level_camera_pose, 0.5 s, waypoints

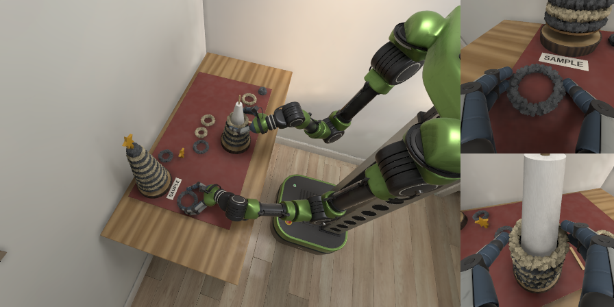R 58 761 614, -73 44 52, 54 -10 84, 83, tips 0 -52 145, 12 44 147, -12 54 146. L -151 924 311, -90 44 -1, 4 10 99, 78, tips 0 48 146, 12 -45 146, -12 -50 147. Base. Camera 1771, 3 86 50, 100 -3 0
R514690404427544552554490584083t500500500i500500500m500500500 L462731328410544499504510599078t500500500i500500500m500500500 B500500500

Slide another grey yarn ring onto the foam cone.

R515692403427544552554490584097t500491500i500512500m500509500 L466716333410544499504510599059t500490500i500508500m500512500
